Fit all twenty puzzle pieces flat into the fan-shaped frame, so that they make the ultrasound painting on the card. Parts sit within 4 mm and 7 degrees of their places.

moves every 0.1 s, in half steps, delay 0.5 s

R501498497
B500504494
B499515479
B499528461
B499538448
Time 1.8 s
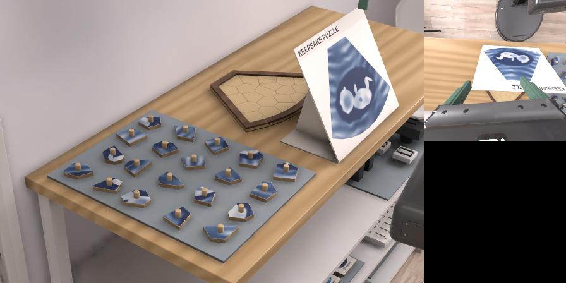C532 R592643634500600500452500412110e613546552

B499541444
R500500500 B498537448
B499527461
B499514480
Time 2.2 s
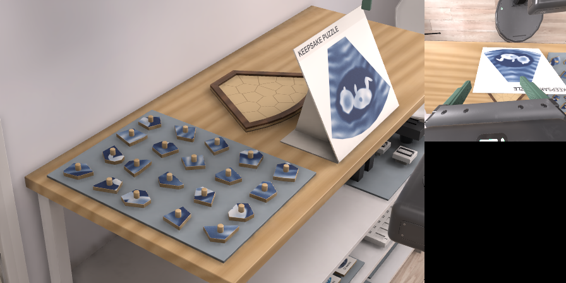C532 R595643633500600500449500414110e613546551

hold
hold
hold
hold
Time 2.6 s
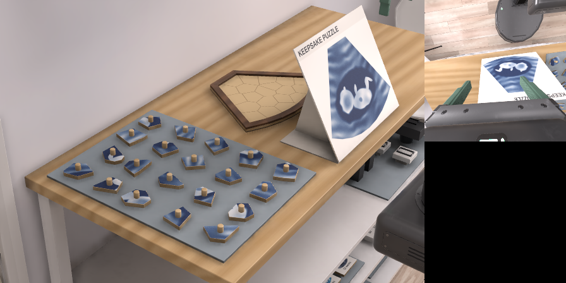C532 R605642623500600500436500423110e610546540

hold
R491502489500500500460
R483506478500500500460
R469514458500502500460
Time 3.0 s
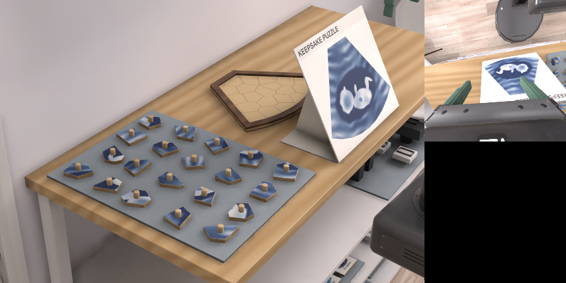C532 R607643622500600500434500425110e609546538

R453520440
R437526421500502500460
R427532409500504500460
R421534406500504500475
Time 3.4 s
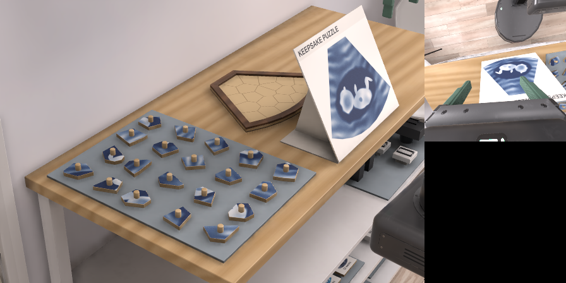C532 R606643621500600500434500425110e609546538

R417534407501504501500
R414534410
R413534414499504501500
R409536419
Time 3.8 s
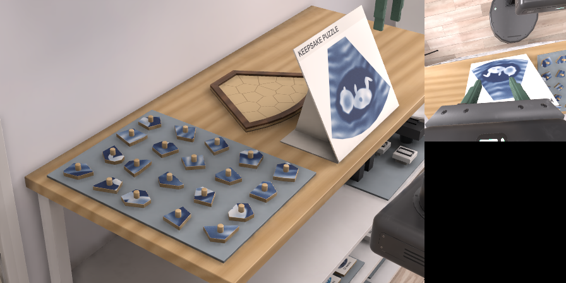C532 R595648607500600500433500426052e609544530

R405536426499504501500
R399536432
R396536440499504501500
R389538453499504501500
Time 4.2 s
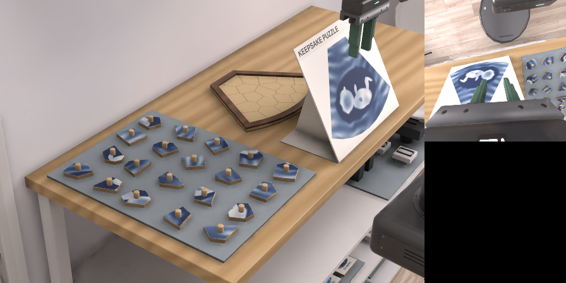C532 R575657586501600501431501428037e608543520

R384538464499504501500
R382538477
R381538490500504503500
R378540504500504503500
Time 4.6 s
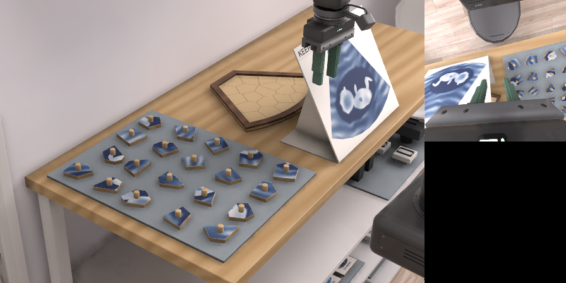C532 R556664572501600501429501429037e603543520

R378540515499504501500
R381540526499504501500
R383542536
R386544545501504501500
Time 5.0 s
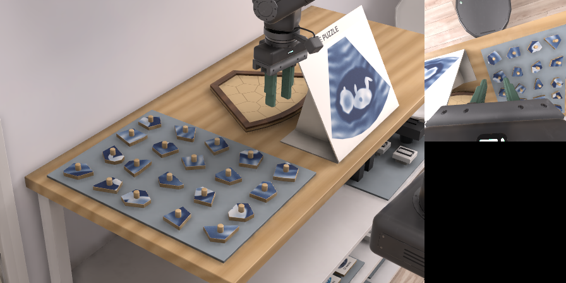C532 R532672565501600500427501431037e586547524

R389544550
R392544556500504503500
R393546560500504503500
R394550564
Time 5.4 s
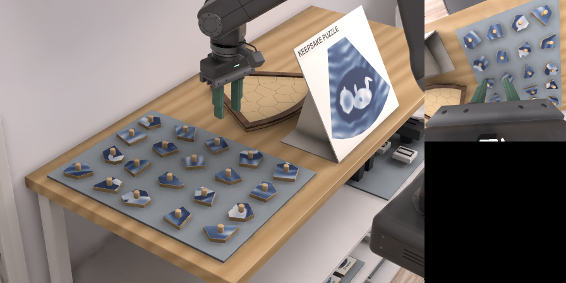C532 R506680569501600500425501433037e564557530

R397550564501504501500
R410546557
R425538550500502503500
R448526539500502503500
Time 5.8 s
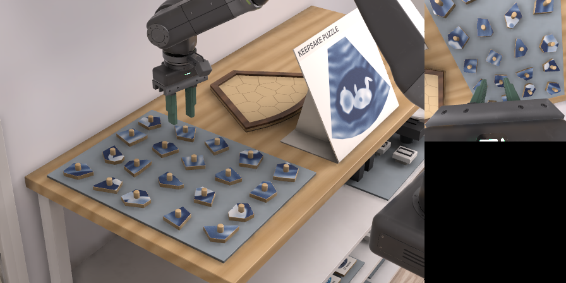C532 R483690579501600500423501436037e545573537

R469516526
R486506511
hold
R501498501
